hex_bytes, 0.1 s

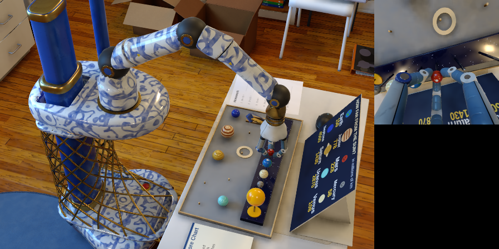R 252 1281 1198, 0 100 1, 91 0 42, 18, tips 0 -17 146, 15 9 146, -14 8 146. Camera 1378, -2 69 72, 100 3 0

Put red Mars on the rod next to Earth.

7F77F8809800800800FA7800800800800800800800800800
